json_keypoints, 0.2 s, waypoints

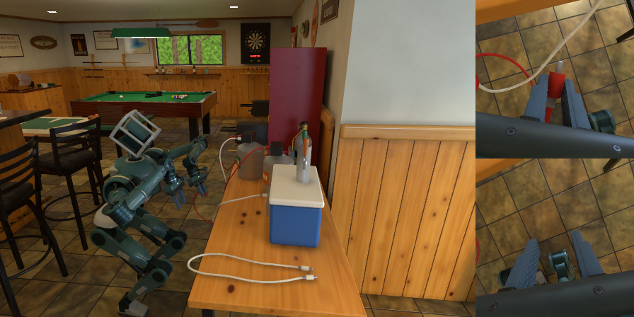R 364 -229 896, 30 -4 -95, -14 -99 0, 40. L 403 52 803, 46 -24 -85, -47 -88 0, 17. Base. Camera 821 -1423 1605, -14 92 -36, 99 14 -1
{"right": {"points": [328.5, -224.1, 1010.2, 368.5, -199.3, 895.8, 359.8, -258.7, 895.6]}, "left": {"points": [347.1, 80.6, 905.8, 393.9, 35.0, 803.4, 411.4, 68.2, 803.5]}, "base": [0.0, 0.0, 0.000]}

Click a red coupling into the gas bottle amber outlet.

{"right": {"points": [328.5, -224.1, 1010.1, 368.5, -199.3, 895.7, 359.8, -258.7, 895.5]}, "left": {"points": [347.0, 80.5, 905.8, 397.6, 42.6, 803.3, 407.0, 60.5, 803.4]}}
